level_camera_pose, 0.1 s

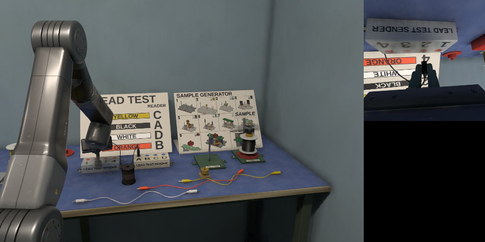R -356 449 1089, -31 55 78, -93 0 -36, 11. Base. Camera 535, 0 29 96, 100 0 0
R411612522469555578407500464011 B500500500

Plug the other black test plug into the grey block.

R411614523470555578407501464000
